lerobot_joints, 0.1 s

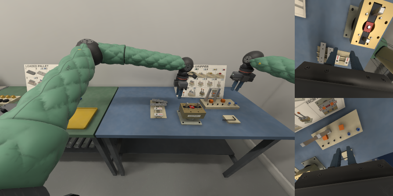R joints 97 53 -91 82 -87 94 -151, 889 -456 181, 0 0 -100, -1 -100 0, 18. L joints 106 21 -104 98 103 -80 -4, 754 -65 159, 0 0 -100, -98 -21 0, 38. Torso joints 619. Base. Camera 151 16 544, 79 19 -58, 23 -97 -1
{"right_j1.pos": 96.6, "right_j2.pos": 53.4, "right_j3.pos": -91.3, "right_j4.pos": 81.6, "right_j5.pos": -87.3, "right_j6.pos": 94.4, "right_j7.pos": -151.3, "right_grip.pos": 16, "left_j1.pos": 105.8, "left_j2.pos": 21.0, "left_j3.pos": -103.8, "left_j4.pos": 98.1, "left_j5.pos": 103.0, "left_j6.pos": -80.1, "left_j7.pos": -3.6, "left_grip.pos": 35, "t1.pos": 619.1, "forward.pos": 0.0, "left.pos": 0.0, "turn_left.pos": 0.0}

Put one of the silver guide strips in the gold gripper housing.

{"right_j1.pos": 96.5, "right_j2.pos": 53.4, "right_j3.pos": -91.3, "right_j4.pos": 81.7, "right_j5.pos": -87.3, "right_j6.pos": 94.3, "right_j7.pos": -151.3, "right_grip.pos": 16, "left_j1.pos": 104.8, "left_j2.pos": 24.9, "left_j3.pos": -105.2, "left_j4.pos": 99.3, "left_j5.pos": 101.4, "left_j6.pos": -79.2, "left_j7.pos": -6.2, "left_grip.pos": 35, "t1.pos": 620.5, "forward.pos": 0.0, "left.pos": 0.0, "turn_left.pos": 0.0}
